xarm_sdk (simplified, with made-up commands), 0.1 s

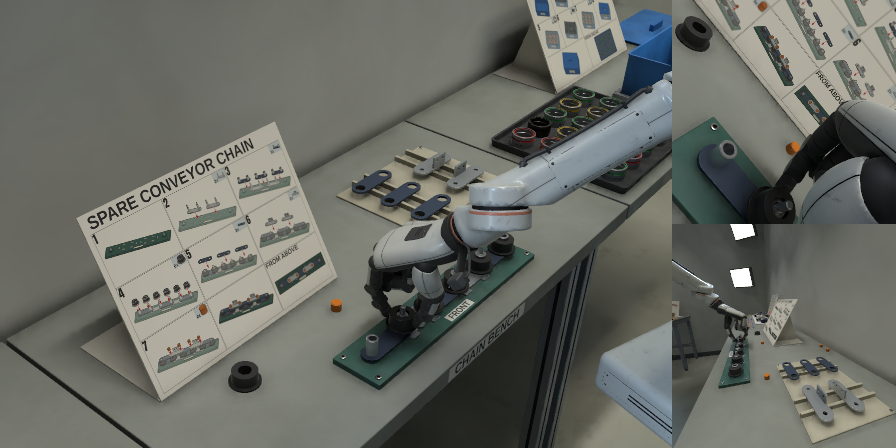R 349 488 56, 9 -13 -99, 86 50 2, 20, tips 22 38 176, 22 95 178, 9 64 89, -14 61 79, -31 59 72. Base. Camera -556 1233 968, 70 -47 -54, -54 -84 3
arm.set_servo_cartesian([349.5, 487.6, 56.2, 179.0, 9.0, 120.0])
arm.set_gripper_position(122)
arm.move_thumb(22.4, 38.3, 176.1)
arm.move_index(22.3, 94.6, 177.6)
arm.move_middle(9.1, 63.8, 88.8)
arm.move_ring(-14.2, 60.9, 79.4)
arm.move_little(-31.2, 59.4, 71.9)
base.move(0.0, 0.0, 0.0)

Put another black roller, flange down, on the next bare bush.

arm.set_servo_cartesian([349.3, 487.6, 48.2, 178.9, 9.0, 119.9])
arm.set_gripper_position(28)
arm.move_thumb(24.8, 58.8, 171.1)
arm.move_index(24.6, 75.3, 172.5)
arm.move_middle(9.1, 63.9, 88.7)
arm.move_ring(-14.4, 61.3, 79.1)
arm.move_little(-30.5, 59.0, 72.3)
